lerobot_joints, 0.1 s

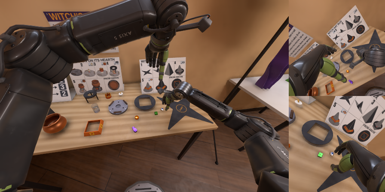R joints 60 41 -60 100 48 -78 53, 547 -170 93, -9 12 -99, 100 0 -9, 44, tips 15 17 125, 23 76 126, 6 76 125, -10 40 66, -21 39 60. L joints 116 2 -80 79 -103 97 -104, 485 -84 384, 0 0 -100, -100 0 0, 96, tips 15 12 123, 21 -106 124, 4 -106 125, -13 -107 122, -28 -104 102. Torso joints 450. Base. Head -3 41. Camera 108 -6 577, 75 -4 -66, -5 -100 0
{"right_j1.pos": 59.6, "right_j2.pos": 41.4, "right_j3.pos": -59.6, "right_j4.pos": 100.3, "right_j5.pos": 48.2, "right_j6.pos": -77.5, "right_j7.pos": 53.3, "right_grip.pos": 46, "right_thumb_x.pos": 14.7, "right_thumb_y.pos": 17.2, "right_thumb_z.pos": 124.6, "right_index_x.pos": 23.3, "right_index_y.pos": 76.0, "right_index_z.pos": 125.9, "right_middle_x.pos": 6.0, "right_middle_y.pos": 76.4, "right_middle_z.pos": 125.3, "right_ring_x.pos": -9.6, "right_ring_y.pos": 40.2, "right_ring_z.pos": 66.3, "right_little_x.pos": -21.2, "right_little_y.pos": 38.8, "right_little_z.pos": 59.9, "left_j1.pos": 115.8, "left_j2.pos": 1.8, "left_j3.pos": -79.8, "left_j4.pos": 79.4, "left_j5.pos": -103.0, "left_j6.pos": 97.4, "left_j7.pos": -104.3, "left_grip.pos": 100, "left_thumb_x.pos": 15.0, "left_thumb_y.pos": 12.0, "left_thumb_z.pos": 123.1, "left_index_x.pos": 21.1, "left_index_y.pos": -105.6, "left_index_z.pos": 124.2, "left_middle_x.pos": 4.0, "left_middle_y.pos": -106.2, "left_middle_z.pos": 125.3, "left_ring_x.pos": -12.6, "left_ring_y.pos": -106.9, "left_ring_z.pos": 121.5, "left_little_x.pos": -28.2, "left_little_y.pos": -104.4, "left_little_z.pos": 102.2, "t1.pos": 450.1, "forward.pos": 0.0, "left.pos": 0.0, "turn_left.pos": 0.0, "pan.pos": -2.8, "tilt.pos": 41.3}

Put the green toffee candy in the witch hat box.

{"right_j1.pos": 63.3, "right_j2.pos": 39.1, "right_j3.pos": -67.3, "right_j4.pos": 100.1, "right_j5.pos": 45.0, "right_j6.pos": -75.4, "right_j7.pos": 56.8, "right_grip.pos": 46, "right_thumb_x.pos": 14.6, "right_thumb_y.pos": 17.0, "right_thumb_z.pos": 124.6, "right_index_x.pos": 23.3, "right_index_y.pos": 76.1, "right_index_z.pos": 125.9, "right_middle_x.pos": 5.9, "right_middle_y.pos": 76.6, "right_middle_z.pos": 125.3, "right_ring_x.pos": -9.6, "right_ring_y.pos": 40.2, "right_ring_z.pos": 66.3, "right_little_x.pos": -21.0, "right_little_y.pos": 38.9, "right_little_z.pos": 60.0, "left_j1.pos": 115.9, "left_j2.pos": 1.7, "left_j3.pos": -79.8, "left_j4.pos": 79.3, "left_j5.pos": -103.0, "left_j6.pos": 97.4, "left_j7.pos": -104.3, "left_grip.pos": 100, "left_thumb_x.pos": 15.0, "left_thumb_y.pos": 12.0, "left_thumb_z.pos": 123.1, "left_index_x.pos": 21.1, "left_index_y.pos": -105.6, "left_index_z.pos": 124.2, "left_middle_x.pos": 4.0, "left_middle_y.pos": -106.2, "left_middle_z.pos": 125.3, "left_ring_x.pos": -12.6, "left_ring_y.pos": -106.9, "left_ring_z.pos": 121.5, "left_little_x.pos": -28.2, "left_little_y.pos": -104.4, "left_little_z.pos": 102.2, "t1.pos": 449.4, "forward.pos": 0.0, "left.pos": 0.0, "turn_left.pos": 0.0, "pan.pos": -2.8, "tilt.pos": 41.3}
